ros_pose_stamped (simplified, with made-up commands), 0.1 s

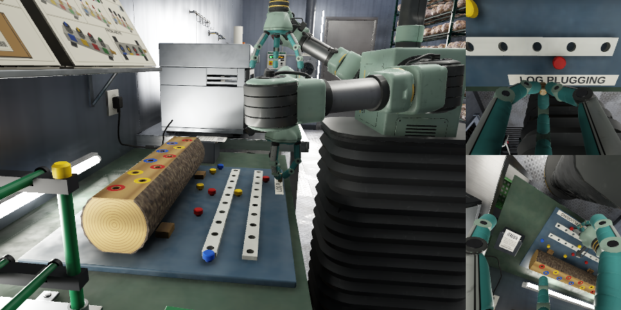R 362 -125 338, 0 0 -100, 0 100 0, 142, tips 0 -82 147, 71 41 147, -71 41 147. L 340 84 49, 0 0 -100, 49 -87 0, 8, tips 0 12 146, 11 -6 146, -9 -5 146. Base. Camera 392 957 331, 9 -96 -26, -100 -10 2
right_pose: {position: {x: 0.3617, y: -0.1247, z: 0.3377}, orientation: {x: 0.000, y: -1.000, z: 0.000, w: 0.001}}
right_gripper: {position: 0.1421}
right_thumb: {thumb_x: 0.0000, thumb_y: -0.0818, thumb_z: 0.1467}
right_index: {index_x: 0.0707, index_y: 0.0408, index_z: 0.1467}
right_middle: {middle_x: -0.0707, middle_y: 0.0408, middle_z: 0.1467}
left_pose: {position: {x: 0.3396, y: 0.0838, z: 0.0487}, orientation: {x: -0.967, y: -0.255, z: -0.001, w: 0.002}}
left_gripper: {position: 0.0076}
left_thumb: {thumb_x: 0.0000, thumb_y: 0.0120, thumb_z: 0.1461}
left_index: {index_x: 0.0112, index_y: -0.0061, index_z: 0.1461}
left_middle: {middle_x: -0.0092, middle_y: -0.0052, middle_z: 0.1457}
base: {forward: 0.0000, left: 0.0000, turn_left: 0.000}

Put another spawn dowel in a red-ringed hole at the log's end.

right_pose: {position: {x: 0.3617, y: -0.1248, z: 0.3377}, orientation: {x: 0.000, y: -1.000, z: 0.000, w: 0.002}}
left_pose: {position: {x: 0.3617, y: 0.0775, z: 0.0671}, orientation: {x: -0.961, y: -0.276, z: 0.001, w: 0.003}}
left_gripper: {position: 0.0000}
left_thumb: {thumb_x: 0.0000, thumb_y: 0.0073, thumb_z: 0.1436}
left_index: {index_x: 0.0044, index_y: -0.0024, index_z: 0.1425}
left_middle: {middle_x: -0.0030, middle_y: -0.0019, middle_z: 0.1425}
base: {forward: 0.0001, left: 0.0000, turn_left: 0.000}
